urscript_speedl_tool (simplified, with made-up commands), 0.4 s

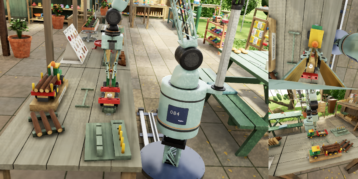R -102 518 1401, 0 100 0, 100 0 6, 12. Base. Camera 667, 3 40 92, 100 -7 0

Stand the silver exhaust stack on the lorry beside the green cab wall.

speedl(in_tool([0.000, 0.001, 0.022, 0.00, 0.00, 0.00]), a=5)
rq_move(255)
set_base([0.000, 0.000, 0.000])
